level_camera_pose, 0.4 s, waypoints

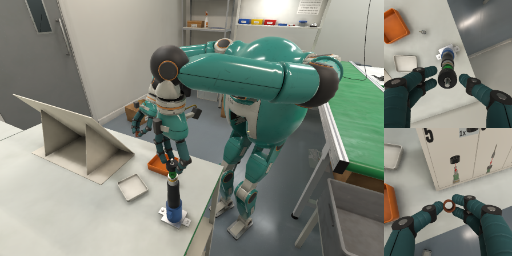R -229 462 694, -42 84 -36, -74 -9 66, 13, tips 0 -16 146, 12 15 147, -12 14 146. L -40 319 346, -1 100 -1, 61 0 -79, 35, tips 0 26 145, 12 -25 147, -12 -26 147. Base. Camera 551, 1 53 85, 100 -2 0
R443615424458584464426491566013t500500500i500500500m500500500 L490580336499600499561500421035t500500500i500500500m500500500 B500500500

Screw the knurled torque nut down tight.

R443615423458584464426491566000t500504499i500498500m500497499 L490580337500600499598500478035t500499500
